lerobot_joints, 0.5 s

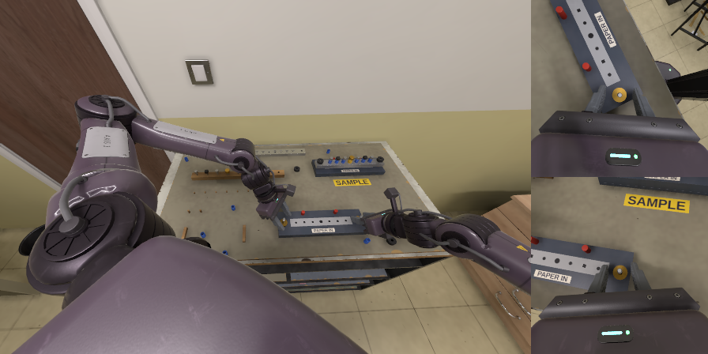R joints 84 42 -108 100 -33 -9 -91, 549 -51 58, 35 47 -81, 80 -60 0, 41. L joints 93 71 -117 124 -43 4 -124, 383 159 60, 7 -50 -86, -99 -14 0, 49. Torso joints 797. Base. Head 36 50. Camera 119 46 624, 52 38 -77, 59 -81 0
{"right_j1.pos": 84.4, "right_j2.pos": 42.4, "right_j3.pos": -107.6, "right_j4.pos": 100.3, "right_j5.pos": -33.0, "right_j6.pos": -8.8, "right_j7.pos": -91.5, "right_grip.pos": 37, "left_j1.pos": 92.6, "left_j2.pos": 70.8, "left_j3.pos": -117.1, "left_j4.pos": 123.6, "left_j5.pos": -43.1, "left_j6.pos": 3.6, "left_j7.pos": -123.6, "left_grip.pos": 44, "t1.pos": 797.3, "forward.pos": 0.0, "left.pos": 0.0, "turn_left.pos": 0.0, "pan.pos": 36.0, "tilt.pos": 49.7}

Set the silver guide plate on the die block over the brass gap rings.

{"right_j1.pos": 89.7, "right_j2.pos": 51.3, "right_j3.pos": -107.2, "right_j4.pos": 102.1, "right_j5.pos": -40.7, "right_j6.pos": -1.6, "right_j7.pos": -94.8, "right_grip.pos": 37, "left_j1.pos": 99.3, "left_j2.pos": 71.5, "left_j3.pos": -114.4, "left_j4.pos": 112.3, "left_j5.pos": -49.6, "left_j6.pos": 13.6, "left_j7.pos": -122.5, "left_grip.pos": 44, "t1.pos": 797.1, "forward.pos": 0.0, "left.pos": 0.0, "turn_left.pos": 0.0, "pan.pos": 35.9, "tilt.pos": 49.7}
